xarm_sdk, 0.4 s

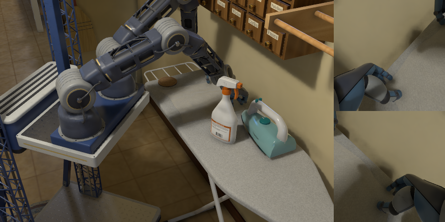R 645 389 895, -8 9 -99, 74 67 0, 20, tips 12 17 104, 12 62 105, 5 37 62, -8 34 56. L 492 546 897, 8 -9 -99, -74 -67 0, 19, tips 13 -17 104, 13 -62 106, 5 -36 63, -9 -34 55. Camera 889 -1002 1825, -31 76 -57, 93 37 -2
right.set_servo_cartesian([645.2, 388.9, 895.2, -180.0, -6.8, 132.0])
right.set_gripper_position(210)
right.move_thumb(12.5, 16.7, 104.4)
right.move_index(12.5, 61.7, 105.1)
right.move_middle(5.3, 36.8, 62.4)
right.move_ring(-8.5, 34.2, 56.0)
left.set_servo_cartesian([491.6, 546.3, 897.0, 179.8, -6.9, -47.9])
left.set_gripper_position(204)
left.move_thumb(12.9, -17.2, 104.4)
left.move_index(12.9, -61.7, 105.8)
left.move_middle(5.3, -36.5, 62.5)
left.move_ring(-8.5, -33.5, 55.5)

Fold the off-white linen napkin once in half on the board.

right.set_servo_cartesian([644.6, 388.4, 882.0, -180.0, -6.8, 132.0])
right.set_gripper_position(209)
right.move_thumb(12.9, 17.1, 104.9)
right.move_index(12.3, 61.9, 105.1)
right.move_middle(5.3, 37.2, 62.2)
right.move_ring(-8.4, 34.2, 56.1)
left.set_servo_cartesian([491.4, 546.1, 884.2, 179.8, -6.9, -47.9])
left.set_gripper_position(207)
left.move_thumb(12.9, -17.4, 104.4)
left.move_index(12.8, -61.7, 105.8)
left.move_middle(5.2, -36.8, 63.1)
left.move_ring(-8.5, -33.5, 54.8)
